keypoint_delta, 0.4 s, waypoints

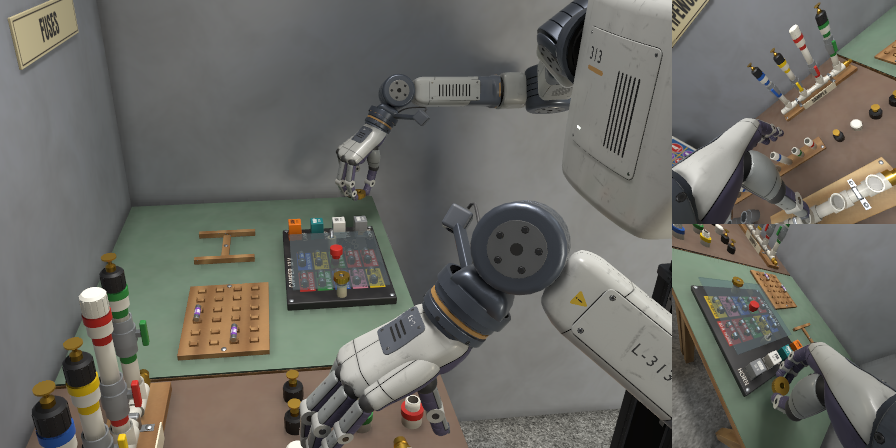R 51 536 1200, 0 100 1, -81 0 -58, 21, tips 15 30 124, 23 66 125, 6 65 125, -9 41 57, -21 40 52. L 38 425 416, 0 100 -1, 99 0 12, 96, tips 15 12 123, 21 -106 124, 4 -106 125, -13 -107 122, -28 -104 102. Base. Camera 629, 0 46 89, 100 0 0

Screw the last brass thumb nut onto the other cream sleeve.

R451504412481500497520500499t501513496i499494498m500493497r499501499l500500500 L500500500 B500500500
